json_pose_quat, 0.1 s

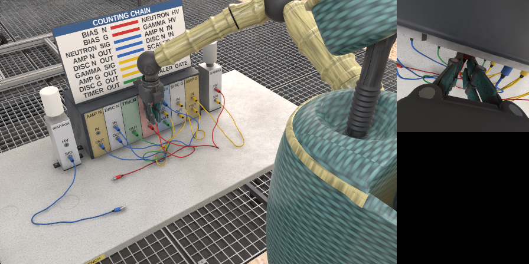R 848 -59 123, 7 -1 -100, -14 -99 0, 12. Camera -209 644 961, 61 -53 -59, -67 -74 -3
{"arm": {"position": [0.848, -0.059, 0.123], "rotation": [0.002, 0.997, -0.069, 0.033], "gripper": 0.012}}

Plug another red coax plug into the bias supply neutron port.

{"arm": {"position": [0.848, -0.060, 0.124], "gripper": 0.027}}
